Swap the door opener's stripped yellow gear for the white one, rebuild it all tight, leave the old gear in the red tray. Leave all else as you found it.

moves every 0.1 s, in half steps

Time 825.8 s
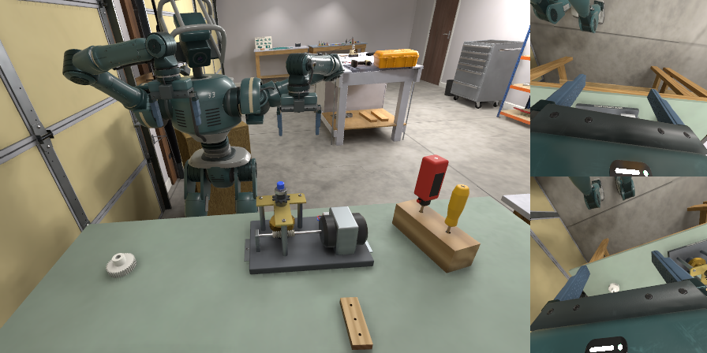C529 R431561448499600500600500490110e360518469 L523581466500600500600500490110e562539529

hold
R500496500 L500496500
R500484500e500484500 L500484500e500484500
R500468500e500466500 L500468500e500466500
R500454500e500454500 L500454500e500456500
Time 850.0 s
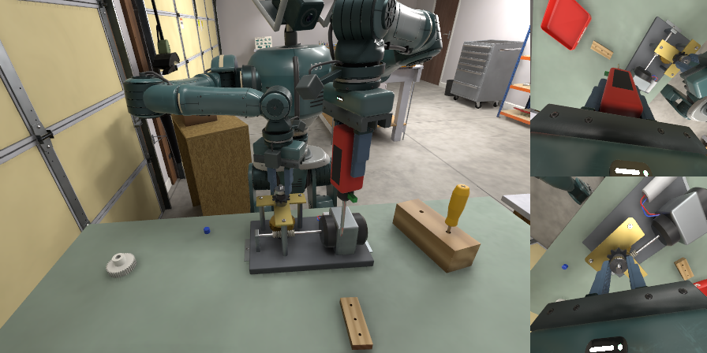C529 R504589391500600501594501466028e431530407 L531553351500600500473500596042e578510407

R497498496496380498500e495502502
R497498496496380498500
R497498496498378499500
R497498496498378499500
R497498496498388499500
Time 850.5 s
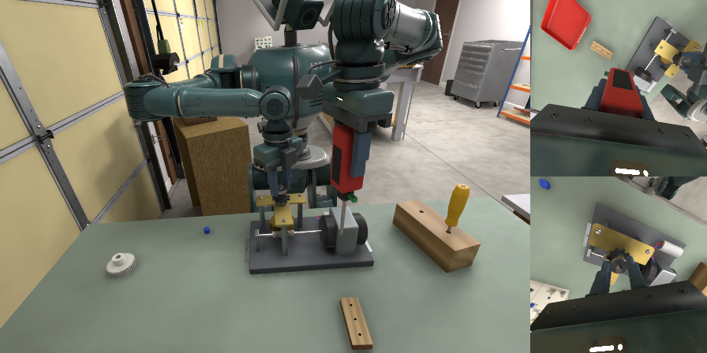C529 R503589391500600501573500569028e430532407 L531553351500600500473500596042e578510407

R499500497498428499500
R499500497498472499500
hold
hold
R499500497498502499510
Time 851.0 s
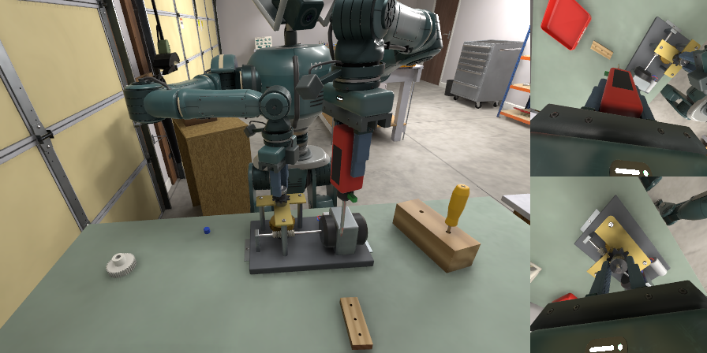C529 R503589391500600501547500588028e430533407 L531553351500600500473500596042e578510407

hold
hold
R500498500500500500500
R500498500500508500500
R500500500500550500500e502488501
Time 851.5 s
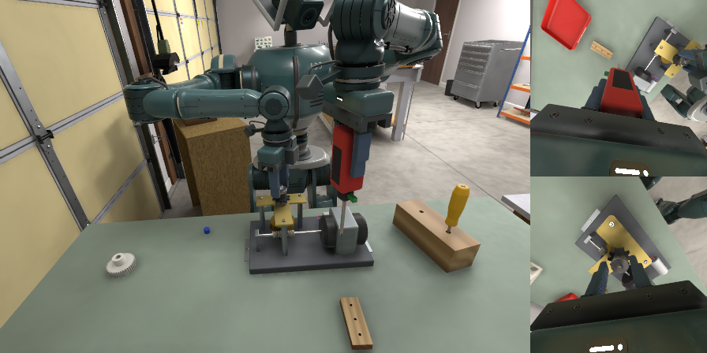C529 R503589391500600500548500588038e430533407 L531553351500600500473500596042e578510407

R500500500502596501500
R501500503502618501500
R501500503500622500500
R499500502500624500500
R500500500501624498500e499490502
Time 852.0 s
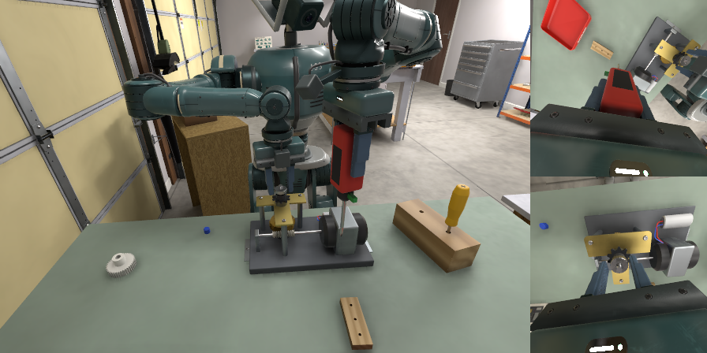C529 R503589391500600500600500506038e430531407 L531553351500600500473500596042e578511407

R500500500503624499500
R500500500503624499500
R500500500500624500500
R500500500500622500500
R500498500500622500500e502486501
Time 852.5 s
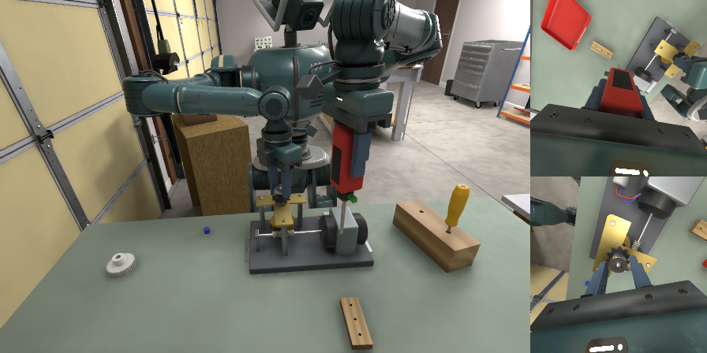C529 R503589391500600500558500419038e430529407 L531553351500600500473500596042e578510407

R500498500503624499500
R501500503503624499500
R499502502502624501500
R499500502500624500500e504486502
R500498500500624500500
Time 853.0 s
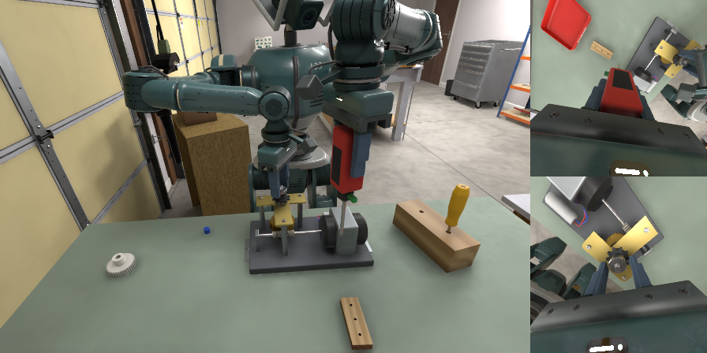C529 R503589391500600500442500419038e430526407 L531553350500600500473500596042e578510407

R500498500500622500500
R500500500502624501500
R502500501502624501500e504488500
R502500501500624500500
R501500503500624500500e501484503
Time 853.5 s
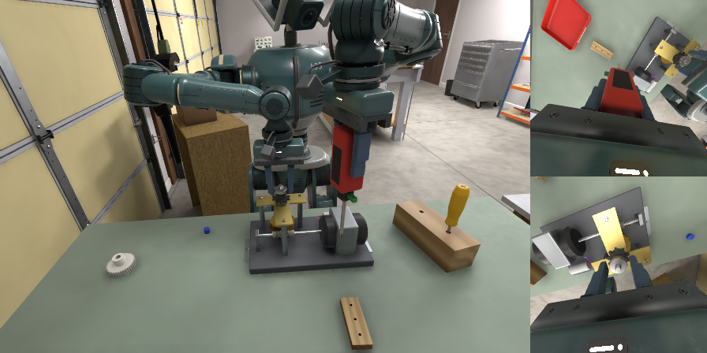C529 R503589391500600500400500506038e431523408 L531553351500600500473500596042e578510407

R499500502501614498462
R500500500501572498500
R500500500502528501500
hold
R497500501500492500500
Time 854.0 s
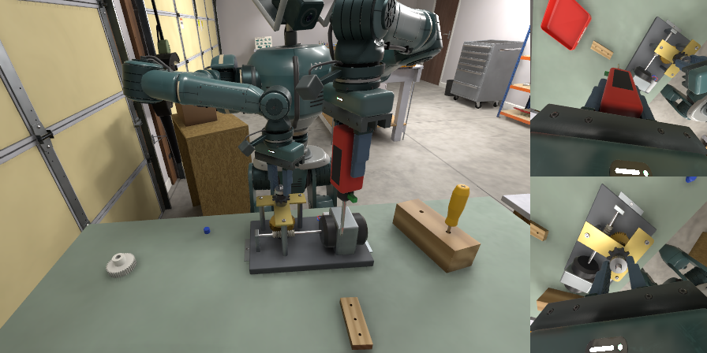C529 R504589391500600500425500566029e431522408 L531553351500600500473500596042e578510407

R497500501500450500500
R497500501499404502500
R497500501497382501500e498508499
R497500501497378501500
R497500501498376499500
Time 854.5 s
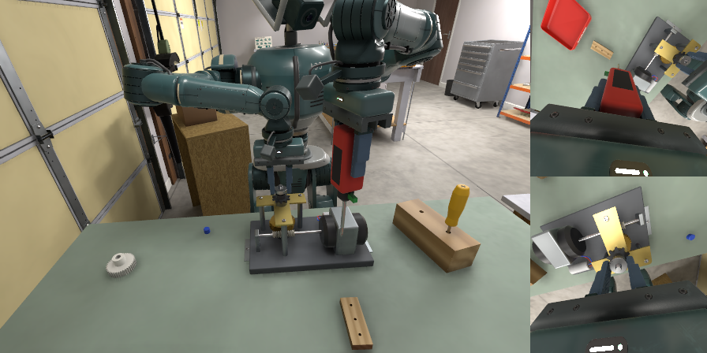C529 R504589391500600500400500494029e431524408 L531553351500600500473500596042e578510407

R497500501500374500500
R497500501500374500500e498508499
R497500501498376499500
R497500501498376499500
R497500501497376501500
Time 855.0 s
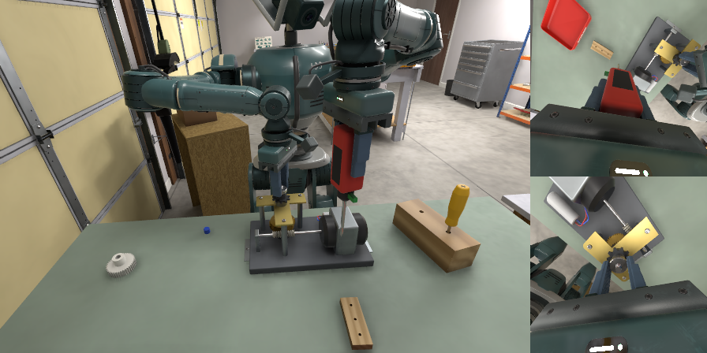C529 R504589391501600500463500407029e430527407 L531553351500600500473500596042e578510407

R497500501497376501500
R497500501497376501500e500504500
R497498501497376501500
R497498501497376501500
R497498501497376501500
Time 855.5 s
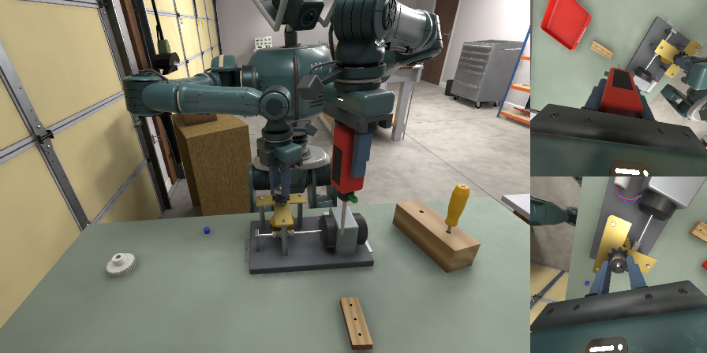C529 R504589391500600500567500426029e430529407 L531553350500600500473500596042e578510407

R497498501498376499500
R497498501498376499500e497502501
R497498501498376499500
R497498501498374499500
R497498501498376499500
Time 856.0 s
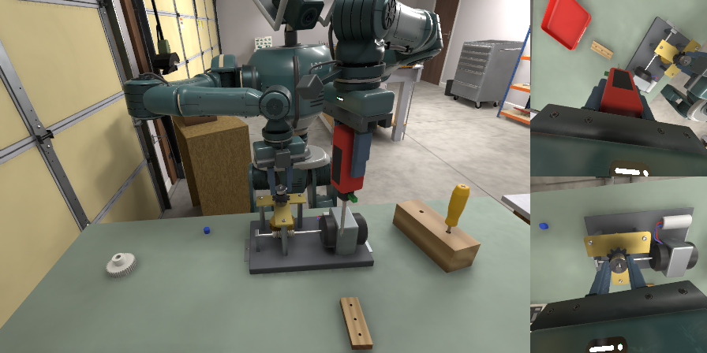C529 R504589391500600501598500518029e430531407 L531553351500600500473500596042e578510407

R497498501498376499500
R497498501498384499500e495502502
R497498501498424499500
R497500501500470500500
hold
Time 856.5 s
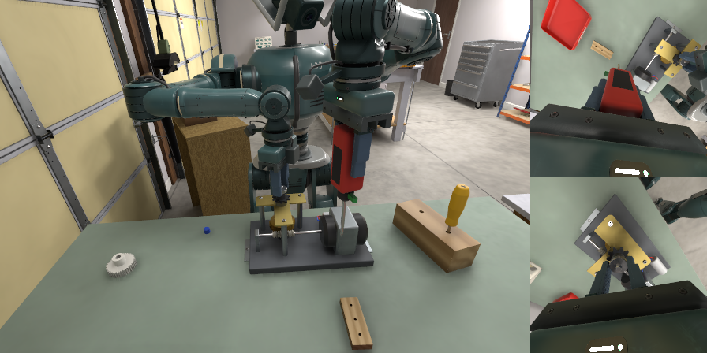C529 R504589391500600500547500588029e430532407 L531553351500600500473500596042e578510407

hold
R497500501499500502510
R497500501499500502509
hold
hold
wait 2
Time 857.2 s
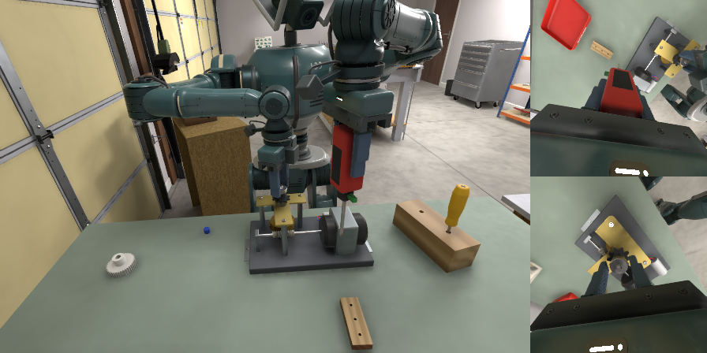C529 R503589391500600500547500588038e430532407 L530553351500600500473500596042e578510407

R500498500500510500500
R500498500500550500500
R500500500501596498500
R500500500503618499500
R500500500502622501500e502486501
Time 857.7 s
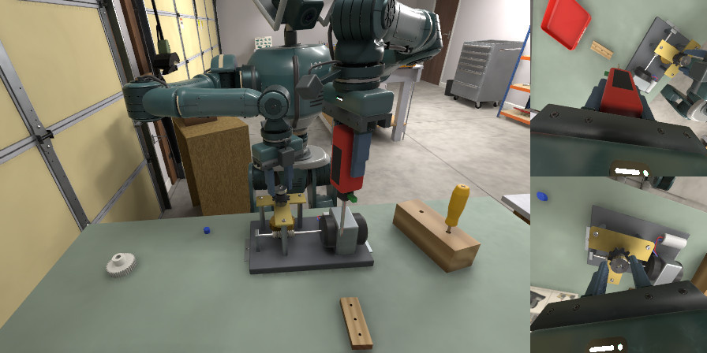C529 R503589391500600500592500539038e430532407 L530553351500600500473500596042e578510407

R502500501502624501500
R502500501500624500500
R500498500501624498500
R500498500501624498500
R500500500502626501500
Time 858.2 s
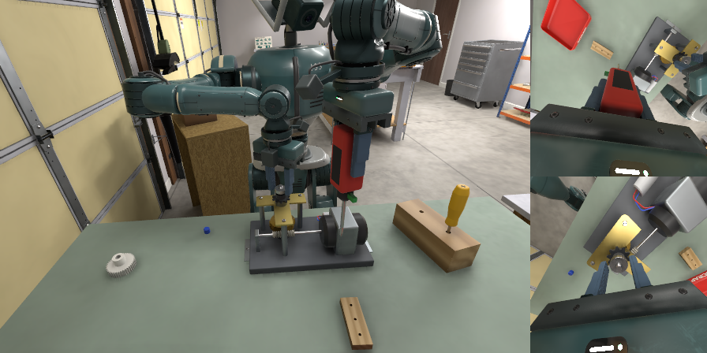C529 R503589391500600500575500434038e430530407 L530553351500600500473500596042e578511407

R502500501502626501500e504484500
R500500500500622500500
R499500502501622498500
R499500502503624499500
R500500500502624501500
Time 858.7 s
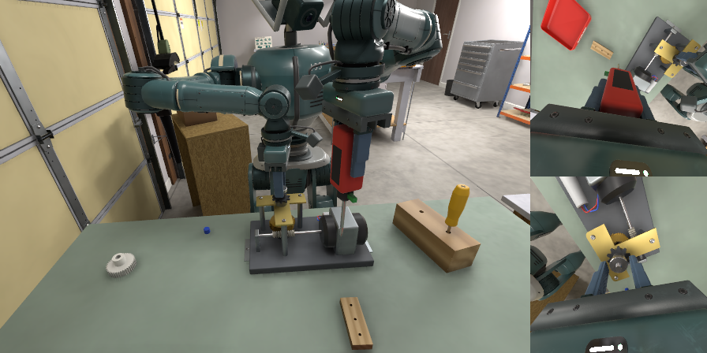C529 R503589391500600500473500404038e430527407 L530553351500600500473500596042e578510407

R500500500502624501500e504488500
R502500501500624500500
R502500501500624500500
R500500500500624500500
R500500500502624501500e504484502
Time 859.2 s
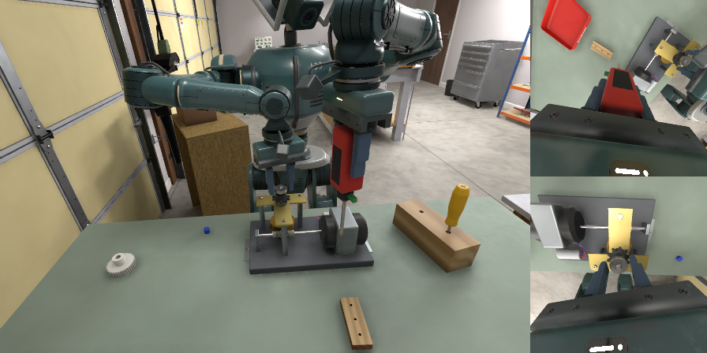C529 R504589391500600500402500483038e431525407 L531553351500600500473500596042e578510407

R500500500502624501500
R502500501500624500500
R500498500500616500462
R499500502501574498500
R500500500500528500500
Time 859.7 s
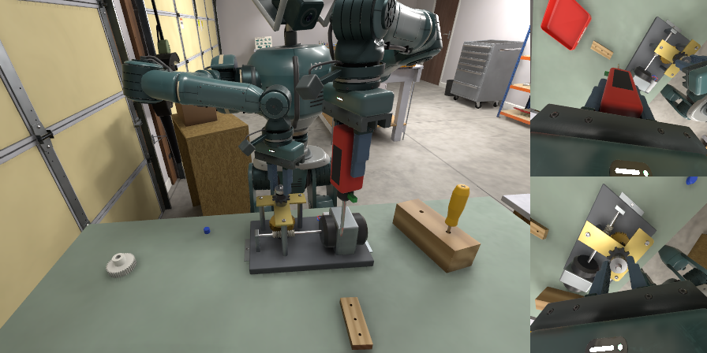C529 R504589391500600500425500566029e431522408 L531553351500600500473500596042e578510407

hold
R500500500500492500500
R500500500500450500500
R500500500500404500500e498506499
R500500500500382500500
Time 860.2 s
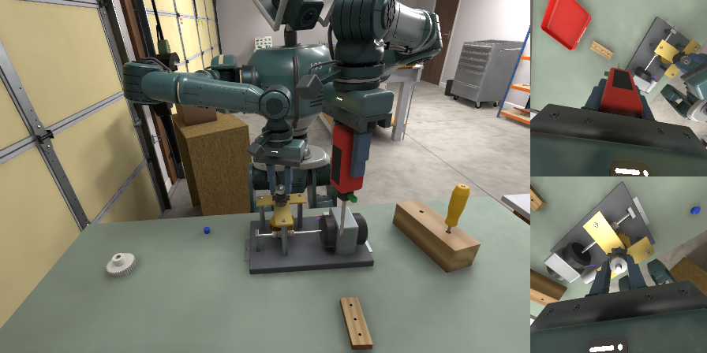C529 R504589391500600500404500526029e431522408 L531553351500600500473500596042e578510407

R500500500498378499500
R500500500498376499500
R500500500498376499500
R500500500498376499500e500504500
R500500500498376499500
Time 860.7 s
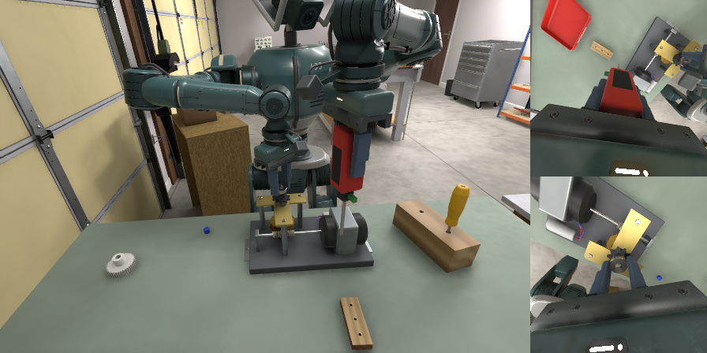C529 R504589391500600500426500432029e431525407 L531553351500600500473500596042e578510407

R500500500498376499500
R500500500498376499500
R500500500498376499500
R500500500498376499500
R500500500496376498500e500504500
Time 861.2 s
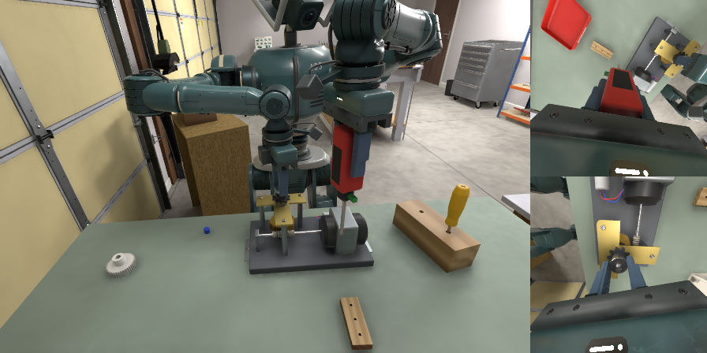C529 R504589391500600501540501408029e431529407 L531553351500600500473500596042e578510407

R500500500496376498500
R500500500496376498500
R500500500498376499500
R500500500498376499500
R500500500498376499500e497500501
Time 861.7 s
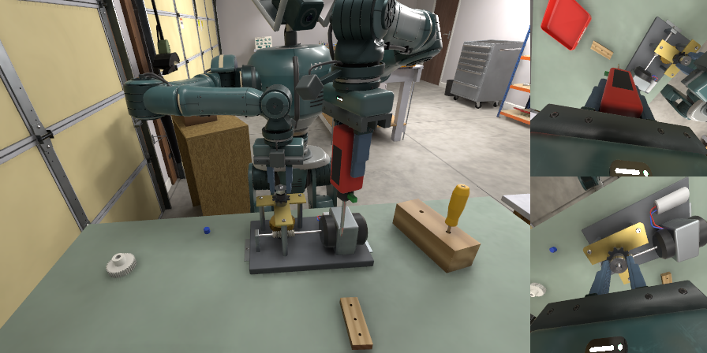C529 R504589391500600501600501496029e431531407 L531553351500600500473500596042e578510407

R500500500498376499500
R500500500498376499500
R500500500498378499500
R500500500498384499500
R500500500498424499500
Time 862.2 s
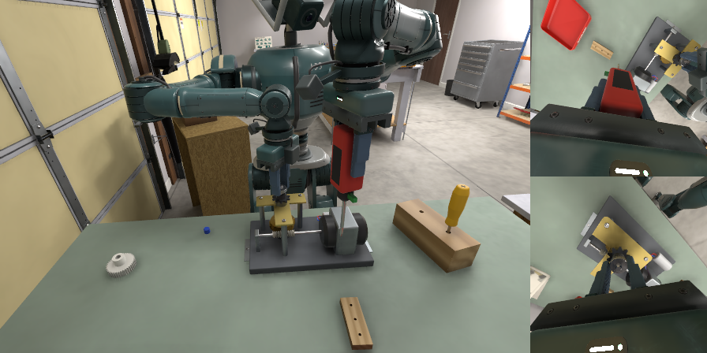C529 R504589391500600500552500586029e430532407 L531553351500600500473500596042e578510407

hold
R500500500500496500500
hold
R500500500500500500510
R500500500500500500509
hold
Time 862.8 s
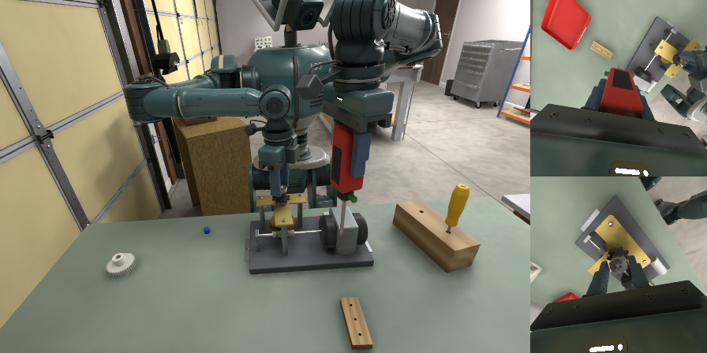C529 R504589391500600500547500588038e430532407 L531553351500600500473500596042e578510407

hold
R500500500500508500500
R500500500500550500500
R500500500500596500500e499488502
R499500502500618500500
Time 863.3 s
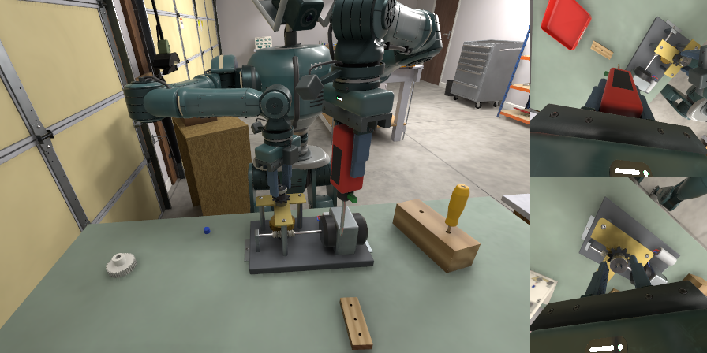C529 R504589391500600500575500567038e430532407 L531553351500600500473500596042e578511407

R499498502503622499500
R500498500503624499500
R500500500500624500500
R502500501500624500500e502486501
R502500501500624500500
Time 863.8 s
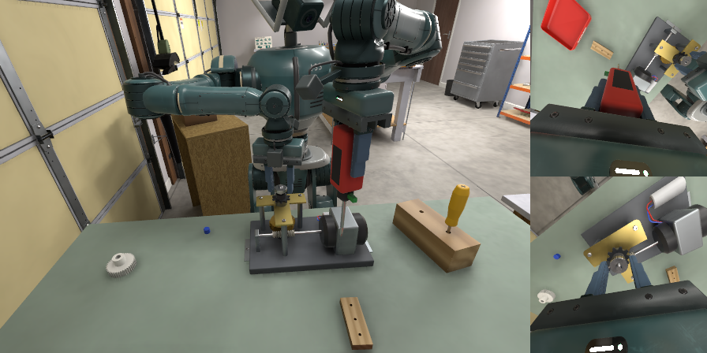C529 R504589391500600500596500473038e430530407 L531553351500600500473500596042e578511407

R500500500503626499500
R499500502503624499500
R500500500500624500500
R500500500500624500500
R500500500501624498500e501484503
